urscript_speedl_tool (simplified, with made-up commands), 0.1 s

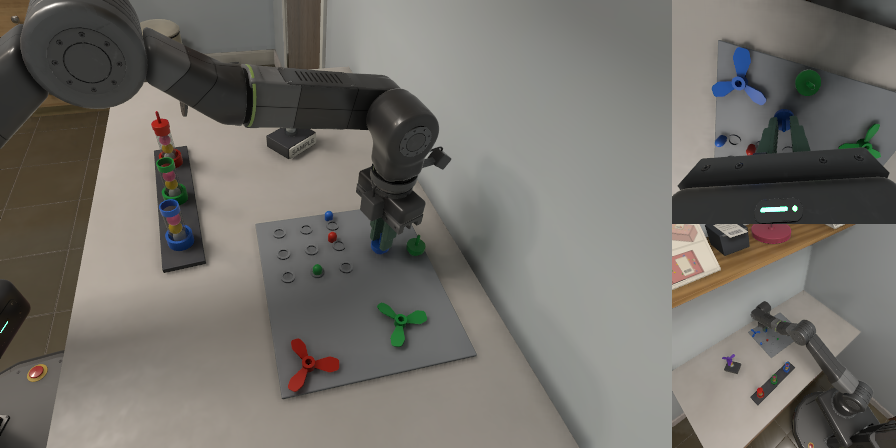R 104 534 480, 0 100 0, 55 0 -83, 17. Base. Camera 573, 3 72 69, 100 -5 0

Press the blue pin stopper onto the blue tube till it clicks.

speedl(in_tool([0.001, 0.001, 0.004, 0.00, 0.00, 0.00]), a=5)
rq_move(255)
set_base([0.000, 0.000, 0.00])
